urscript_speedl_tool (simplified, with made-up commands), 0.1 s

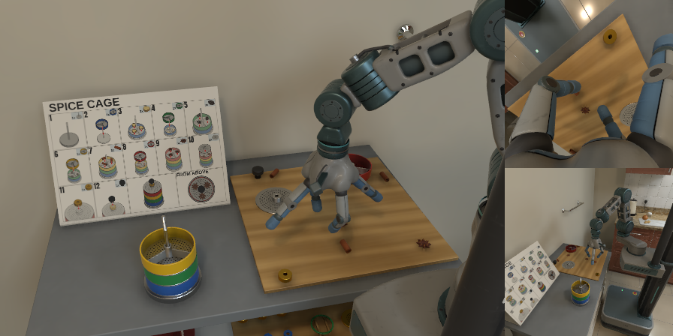R 147 627 744, 0 100 0, -35 0 94, 50, tips 0 -32 158, 124 0 138, 0 37 158, -124 0 138. Base. Camera 744, -1 56 83, 100 1 0

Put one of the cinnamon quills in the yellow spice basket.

speedl(in_tool([-0.150, -0.014, 0.121, 0.00, -0.03, 0.17]), a=5)
rq_move(197)
set_thumb([0.000, 0.057, -0.025])
set_index([-0.031, 0.000, 0.026])
set_middle([0.000, -0.064, -0.035])
set_ring([0.016, 0.000, 0.011])
set_base([0.000, 0.000, 0.00])
